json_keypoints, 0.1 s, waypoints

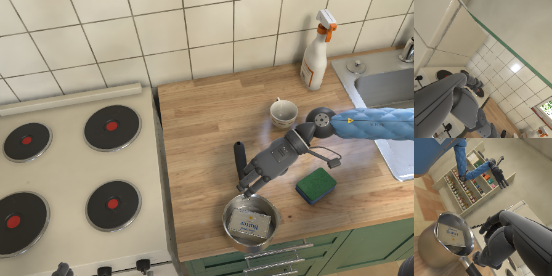R 419 -327 124, 35 33 -87, 22 88 42, 41, tips 17 19 123, 26 76 125, 6 76 125, -13 40 66. L 467 70 369, 3 -98 -22, -99 -5 10, 96, tips 17 13 122, 29 -106 124, 6 -107 125, -18 -107 121. Camera 246 40 894, 37 -45 -81, -82 -58 -6
{"right": {"points": [376.5, -367.0, 228.8, 412.2, -353.8, 111.0, 425.3, -300.1, 136.8], "thumb": [16.9, 18.8, 123.5], "index": [26.2, 76.4, 124.7], "middle": [5.6, 76.2, 124.7], "ring": [-13.1, 40.4, 65.8]}, "left": {"points": [462.9, 187.0, 394.9, 408.9, 67.0, 374.2, 524.2, 73.1, 363.1], "thumb": [16.8, 12.6, 122.0], "index": [29.1, -105.9, 123.5], "middle": [5.6, -106.9, 124.6], "ring": [-18.0, -107.0, 121.0]}}

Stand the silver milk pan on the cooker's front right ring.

{"right": {"points": [387.2, -400.2, 216.2, 418.4, -378.1, 98.0, 451.2, -334.4, 132.4], "thumb": [16.4, 15.8, 123.6], "index": [26.2, 78.2, 124.4], "middle": [5.6, 77.6, 125.0], "ring": [-13.1, 40.3, 66.6]}, "left": {"points": [463.1, 187.6, 394.8, 409.2, 67.5, 374.1, 524.5, 73.6, 363.2]}}
